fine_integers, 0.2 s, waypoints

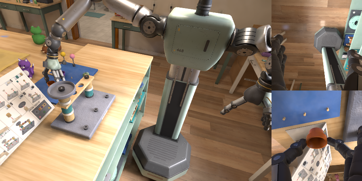R 370 -737 988, 35 -4 -94, 10 100 0, 39, tips 0 -29 145, 23 87 141, 0 27 147, -23 88 140. L 415 250 1151, 0 0 -100, 0 -100 0, 126, tips 0 76 145, 23 -74 147, 0 -74 147, -23 -74 147. Base. Camera 980 -34 1611, -75 -22 -63, -33 94 7
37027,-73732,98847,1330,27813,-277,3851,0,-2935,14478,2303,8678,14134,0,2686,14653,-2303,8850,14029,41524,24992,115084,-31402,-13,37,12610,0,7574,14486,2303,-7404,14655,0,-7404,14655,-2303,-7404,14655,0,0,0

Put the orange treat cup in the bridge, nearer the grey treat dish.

37360,-67174,105678,1374,27810,-268,2451,0,-2092,14267,2303,8350,14293,0,1344,14309,-2303,8320,14291,41523,25022,115008,-31416,-11,21,12610,0,7574,14486,2303,-7404,14655,0,-7404,14655,-2303,-7404,14655,-4,-1,-6
